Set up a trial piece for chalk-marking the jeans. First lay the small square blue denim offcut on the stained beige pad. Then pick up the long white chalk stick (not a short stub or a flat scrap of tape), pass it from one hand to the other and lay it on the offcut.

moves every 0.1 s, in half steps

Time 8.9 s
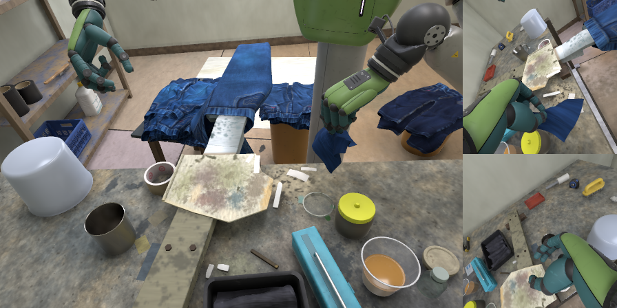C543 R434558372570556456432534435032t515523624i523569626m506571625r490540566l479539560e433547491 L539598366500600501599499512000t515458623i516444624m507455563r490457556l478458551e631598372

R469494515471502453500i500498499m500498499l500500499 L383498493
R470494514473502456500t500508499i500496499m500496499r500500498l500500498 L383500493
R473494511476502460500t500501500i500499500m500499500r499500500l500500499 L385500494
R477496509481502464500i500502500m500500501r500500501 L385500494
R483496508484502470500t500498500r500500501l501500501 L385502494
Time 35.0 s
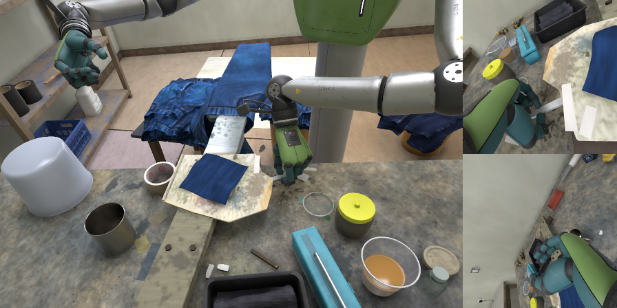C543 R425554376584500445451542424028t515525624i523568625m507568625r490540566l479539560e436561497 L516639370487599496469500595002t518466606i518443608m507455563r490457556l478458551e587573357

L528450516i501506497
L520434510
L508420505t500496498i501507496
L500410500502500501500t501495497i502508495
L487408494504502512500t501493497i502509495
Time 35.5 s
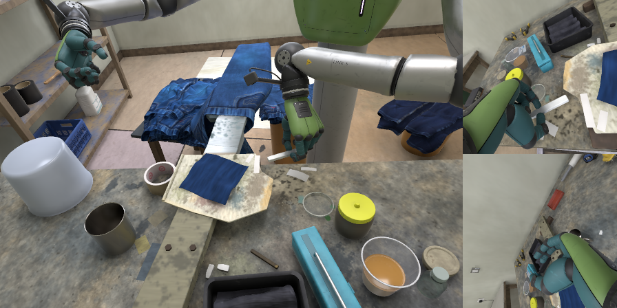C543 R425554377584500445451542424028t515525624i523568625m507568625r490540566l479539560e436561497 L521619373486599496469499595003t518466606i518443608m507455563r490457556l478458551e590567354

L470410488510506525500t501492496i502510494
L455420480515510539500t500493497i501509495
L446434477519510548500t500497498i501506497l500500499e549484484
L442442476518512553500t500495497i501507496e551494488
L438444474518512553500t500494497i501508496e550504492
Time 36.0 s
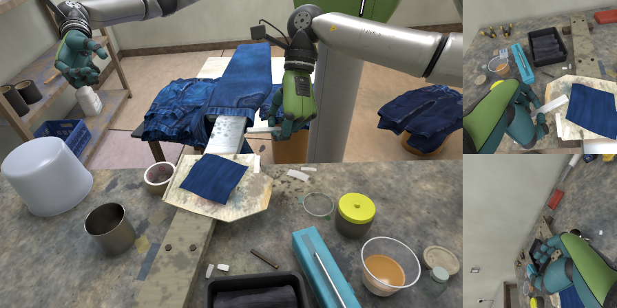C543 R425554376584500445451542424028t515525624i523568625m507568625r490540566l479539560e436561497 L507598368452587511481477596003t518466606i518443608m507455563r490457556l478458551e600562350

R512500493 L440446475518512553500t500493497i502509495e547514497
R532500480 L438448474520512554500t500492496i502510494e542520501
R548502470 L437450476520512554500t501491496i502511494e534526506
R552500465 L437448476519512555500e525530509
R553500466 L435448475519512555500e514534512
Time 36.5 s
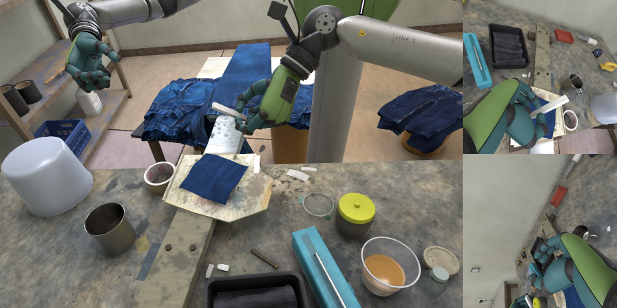C543 R433554371584500446451542424028t515525624i523568625m507568625r490540566l479539560e436561495 L489582362419551530508458591003t518466606i518443608m507455563r490457556l478458550e609567350

R553500466 L434450476520512554500t501491495e502538516
R555500464 L435452479519512551500e489538517
R555500464 L438456478518510550500e479534517
R553502466 L444460480517508547500e475530517
R552500465 L450468484515508539500
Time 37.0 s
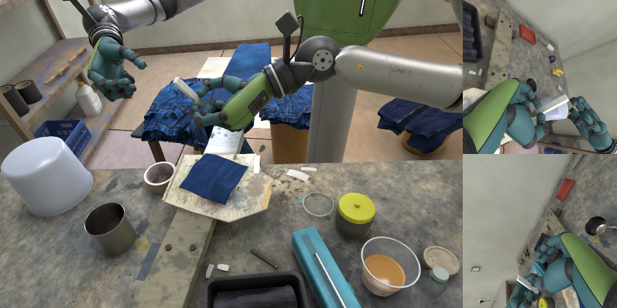C543 R448554361584500446451542424028t515525624i523568625m507568625r490540566l479539560e436562489 L472566356410504544538455581003t518466606i518443608m507455563r490457556l478458550e606575354

R550500468e499492476 L458472487513506532500
R544500473e499490480 L466478490510504525500
R531500482 L477486495506504516500
Lt500494497i502508495
R501500498 L498500499501500503500t500497498i501505496
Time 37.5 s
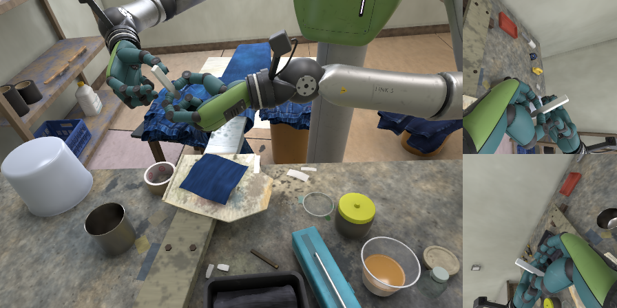C543 R458554355584500446451543424028t515525624i523568625m507568625r490540566l479539560e436561484 L465560354414483547550457576003t518466606i518443608m507455563r490457556l478458550e600576355

hold
L500502500
R505496496499500502500 Li501506497l501500501
R512490489496500502500
R519490486496500502500
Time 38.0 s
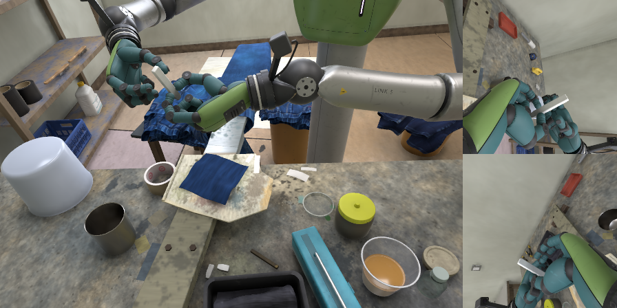C543 R459553354584500445450541424028t515525624i523568625m507568625r490540566l479539560e436560483 L465560354414482547550458576003t518466606i518443608m507455563r490457556l478458551e600577356

R520496487
R515500491499500502500
hold
R501500498
R500500500
hold
Rt500504500i500497500m500495500
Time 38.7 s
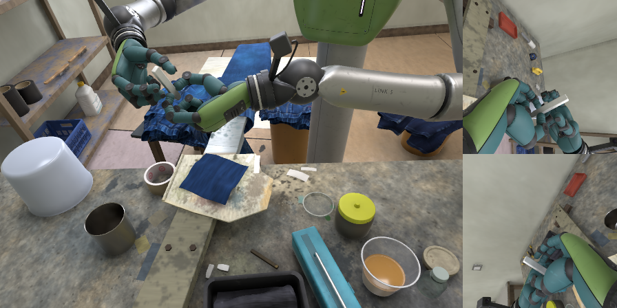C543 R462553352584500445450540423028t515525624i523568625m507568625r490540566l479539560e436560481 L465560354414482547550458576003t518466606i518443608m507455563r490457556l478458551e600577356

hold
Rt500504500i500497500m500495500
Rt500503500i500497500m500495500
Rt500503500i500497500m500495500
Rt500503500i500496500m500495500
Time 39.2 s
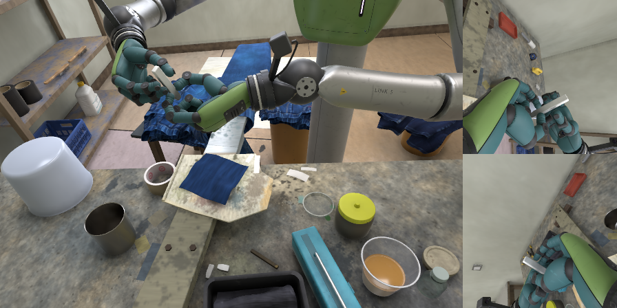C543 R462553352584500445450540423016t515531624i523564625m507561626r490540566l479539560e436560482 L465560354413482547550458576003t518466606i518443608m507455563r490457556l478458551e600577356

Rt500503501m500499500
Rt500503500i500496500
Rt500504500i500496500m500501499
Rt500506500
Rt500501500i500501500m500499500
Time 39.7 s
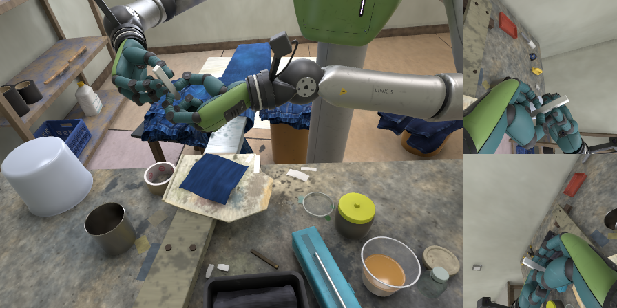C543 R462553352584500445450540423010t515535625i524559625m507561625r490540566l479539560e436560482 L465560354413482547550458576003t517466606i518443608m507455563r490457556l478458551e600577356

Rt500507498i499497499m499495499r500500499l500500499
Rt501514494i499493497m499491497r500500497l500500497
Rt502519492i498490496m499490495
Rr500500497l501500497
Ri499491497m500490496r500500497l501501497
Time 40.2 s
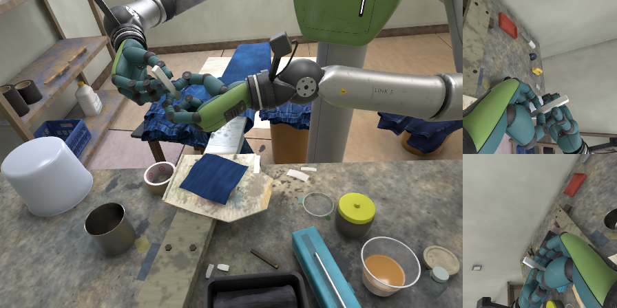C543 R462553352584500445450540423007t515536624i523559625m506559625r490540563l479539557e436560482 L465560354413482547550458576003t518466606i518443608m507455563r490457556l478458551e600577356

Rt502518493
Rr500500497l500500498
Rr500500497l500500498
Lt500499499i501503498
Lt501500500i500501500
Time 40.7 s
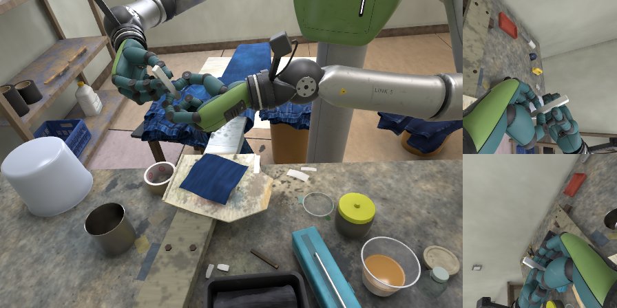C543 R462553352584501445450540423007t516536624i524559625m507559625r490540559l479540553e436560482 L465560354413482547550458576003t518466606i518443608m507455563r490457556l478458551e600577356

Rr500501498l500501499 Lt500501500i500499500
Lt500502500i500498500
Lt500503500i500497500
Ri498491497m499490495r499501499l500501499 Lt500503500i500497500
Lt499507502i498492500m500501504r500502503l500501501
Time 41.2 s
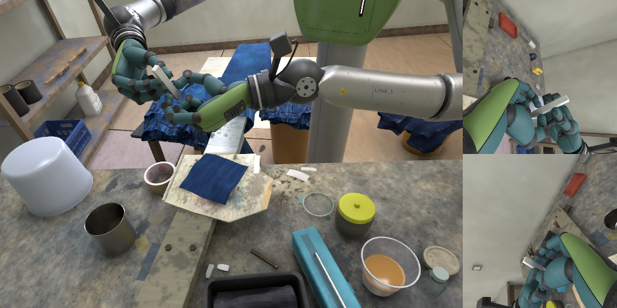C543 R462553352584500445450540423007t516536624i524559625m507559625r490541557l478541552e436560482 L465560354413482547550458576008t518470606i518440608m507455563r490457556l478458551e600577356

Lt500504500i499493499m500502507r500501503l501502505
Rr500502499 Lt499502499m500502507r500502506l500501504
Lt500500499i500498500m500500506r500501504l500501503
Lm500500505l500500502
Lr500500502
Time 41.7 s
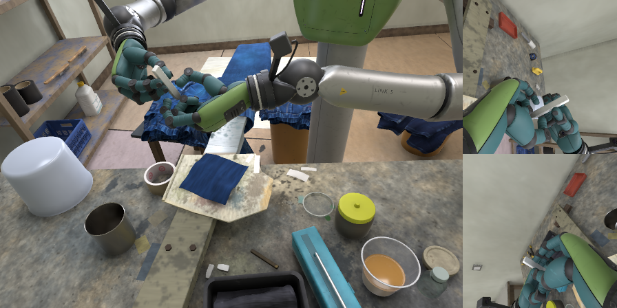C543 R462553352584500445450540423007t516536624i524559625m507559625r490543556l478541551e436560482 L465560354413482547550458576014t517474606i517432608m507456572r490459562l478460556e600577356

Lr500500502l501500502
Lr500500502
Lr500500502l500500502
R492502505 L509500494r500500502
R481504514499498504500 L525500483
R481512519503494514500 L546500470r500501501l501500501
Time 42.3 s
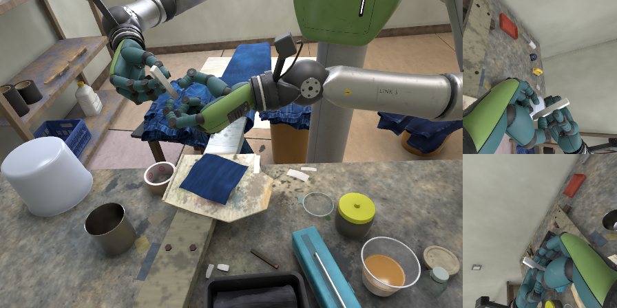C543 R460553353584502446450539423007t516536624i524559625m507559625r490543556l478541551e436561483 L467560352413482547550458576014t517474606i517432608m507457574r490459565l478460559e603576355

R494522517507490526500 L562500459
R507532514509488537500 L577500448l501501501
R518540512511486545500 L589502441e593414467
R520538510510486543500 L583502446e585386469
R516530508509488534500 L566500457
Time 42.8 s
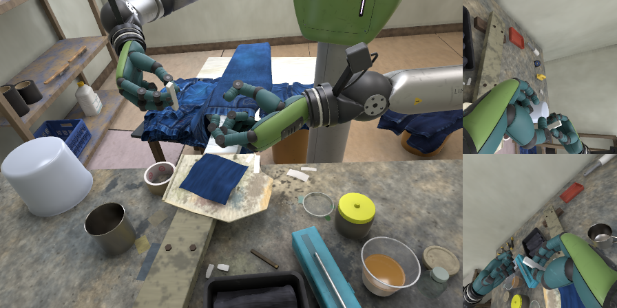C543 R462563357584534457447528420007t516536624i524559625m507559625r490543556l478541551e435557483 L487561339413482547550458576014t517474606i517432608m507457574r490460566l479461560e624559348

R513524506508490529500 L555500464
R514522504507490526500e498482492 L549500465499500497500
R516528505508488532500 L558500459
R521536509510486540500 L570502455
R527542510512484548500 L575502451
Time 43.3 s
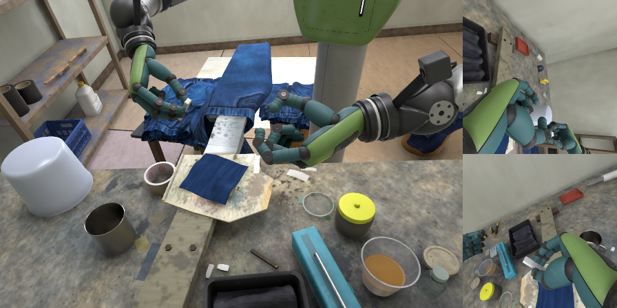C543 R466572360573561469449518416007t516536624i524559625m507559625r490543556l478541551e435552480 L504560328413482546549458576014t517474606i517432608m507457574r490460566l479461560e634534347

R530546510512482551500 L569502457
R530548510512482551500 L555502464
R531548511512482551500 L543502471
R528552509512482551500e505484467 L530502479
R522562507512484548500e507488464
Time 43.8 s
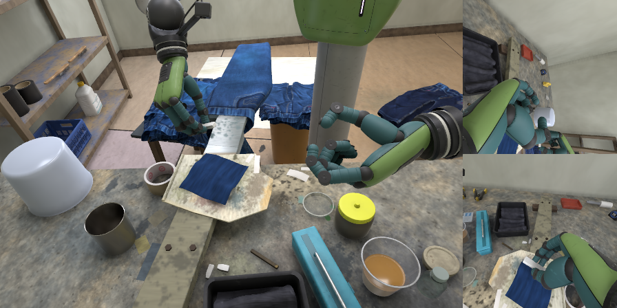C543 R473587363539591487458506409007t516536624i524559625m507559625r490543556l478541551e436548473 L518561319413483547549458576014t517474606i517432608m507457574r490460566l479461560e640526350

R517568504511484545500 L501500498
R513570502510486540500
R509566501509490534500
R504560501507490526500
R503544499505492518500
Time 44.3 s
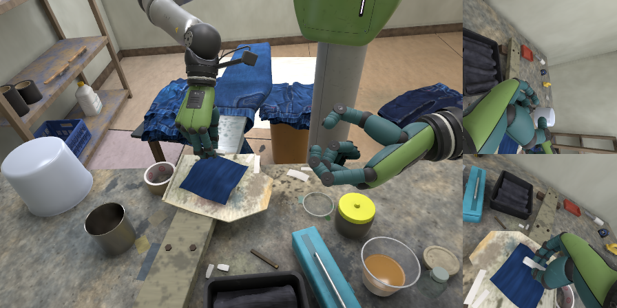C543 R475605364506600499468500405007t516536624i524559625m507559625r490543556l478541551e439551464 L518560319413483547549458576014t517474606i517432608m507457574r490460566l479461560e641526350

R502520501502498508500
hold
R500498500
hold
hold
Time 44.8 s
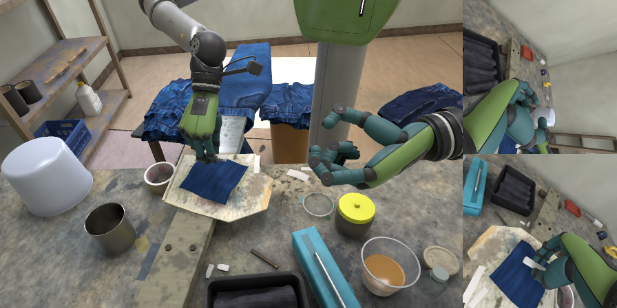C543 R475608364502600499469500405007t516536624i524559625m507559625r490543556l478541551e439552463 L518561319413483547549458576014t517474606i517432608m507457574r490460566l479461560e641526350

R498518499
R498538496
R498546496e505516496
R498542496
R498536499
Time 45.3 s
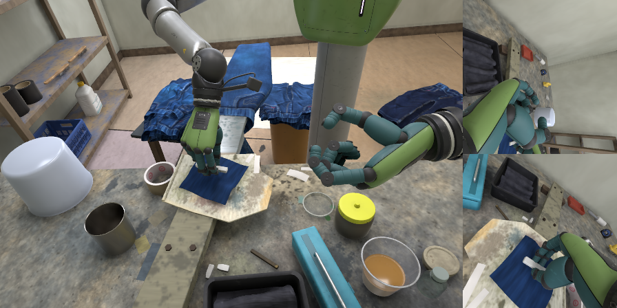C543 R474617363502600500469500405007t516536624i524559625m507559625r490543556l478541551e440555463 L518561319413483547549458576014t517474606i517432608m507457574r490460566l479461560e641526350

R500534500
R500526500t501517494m499489495
R500520500
R500510500t502519493m499491496
hold
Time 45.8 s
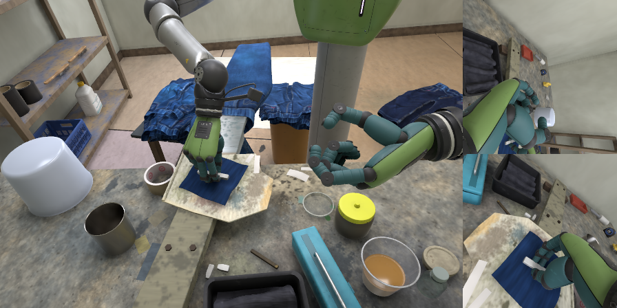C543 R474622363502600499469500405007t516536624i524558625m507558625r490543556l478541551e441559462 L518560319413483547549458576014t517474606i517432608m507457574r490460566l479461560e641526350

hold
R500500500t501517494i499493498m499492497r500500501
R500498500t500508497i499498499m499498498r500499502l501498502
R500496500t500497500i500504500m500504500r500498505l501498505
Rt500493500i500506500m500506500r500498508l501498507
Rt500492500i500506500m500506500l500499506
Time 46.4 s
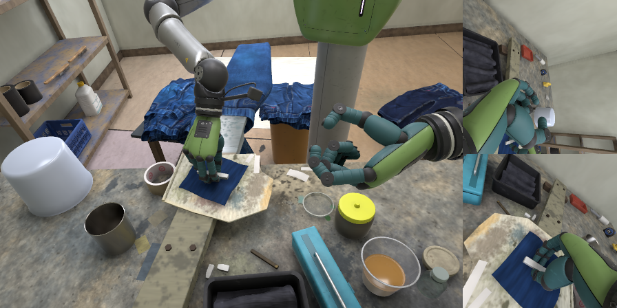C543 R474622363502600499469500405013t515533624i523562625m506562625r490541561l479539556e441559462 L518561319413483547549458576014t517474606i517432608m507457574r490460566l479461560e641526350

R500500500i500503500r500499505
Rt500498500m500501500r500500502
hold
R500498500t500497500i500504500m500503500
R500482500t500491500i500509500m500509500
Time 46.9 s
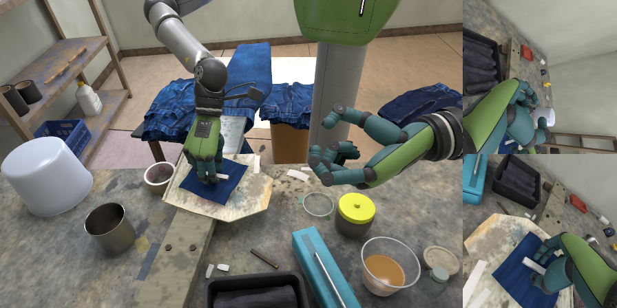C543 R474621363502600500469500405025t515527624i523567625m506567625r490540566l478539559e441558462 L518561319413483547549458576014t517474606i517432608m507457574r490460566l479461560e641526350

R500464500t500486500i500513500m500514500
R501444503
R501432506e491460503
R502420511
R505418518
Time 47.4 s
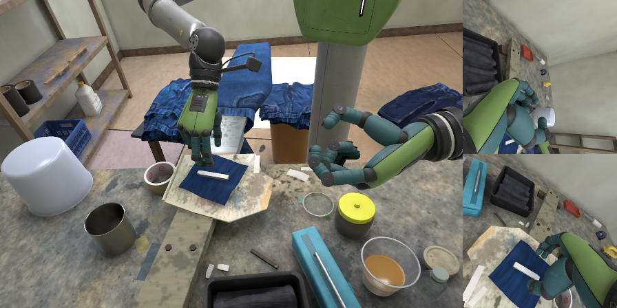C543 R475604365502600499469500405050t515514624i524579625m506580625r490540566l478539559e439551464 L518561319413483547549458576014t517474606i517432608m507457574r490460566l479461560e641526350

R507426522
R507438522
R506452520
R505460515
R502480508
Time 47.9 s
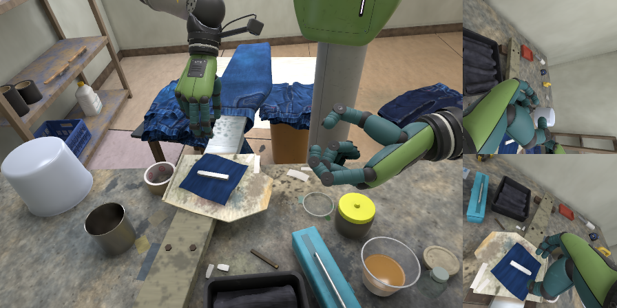C543 R476590370502600499469500405050t515514624i524579625m506580625r490540566l478539559e437544467 L518560319413483547549458576014t517474606i517432608m507457574r490460566l479461560e640526350

hold
R500500500
hold
hold
hold
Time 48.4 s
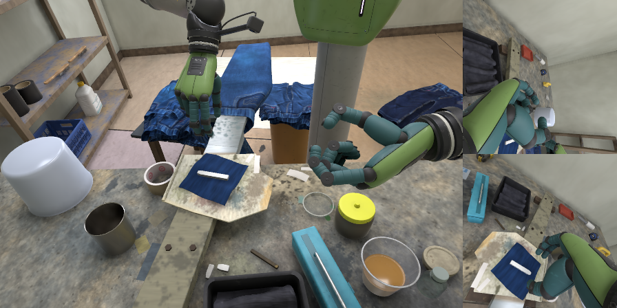C543 R476589370502600499469500405050t515514624i524579625m506580625r490540566l478539559e437544467 L518561319413483547549458576014t517474606i517432608m507457574r490460566l479461560e641526350

hold
hold
hold
hold
hold
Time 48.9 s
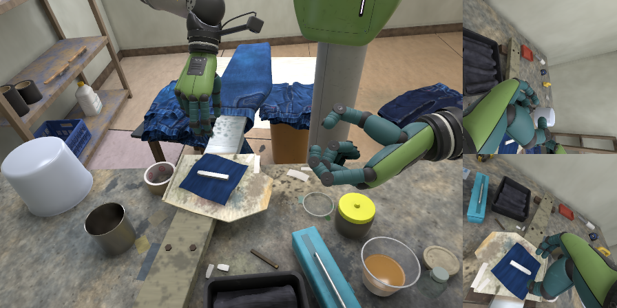C543 R476589370502600499469500405050t515514624i524579625m506580625r490540566l478539559e437544467 L518561319413483547549458576014t517474606i517432608m507457574r490460566l479461560e641526350

done
